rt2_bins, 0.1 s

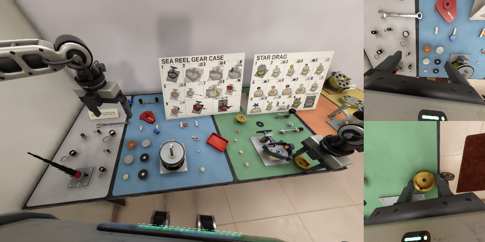R 340 -474 817, 0 0 -100, -96 -28 0, 53. L 402 276 982, 0 0 -100, 0 -100 0, 110. Base. Head 4 50. Camera 117 5 1304, 64 5 -77, 7 -100 0

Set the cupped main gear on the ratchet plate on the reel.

0 128 128 131 128 128 128 155 128 128 128 128 128 128 0 128 128 128 128 128
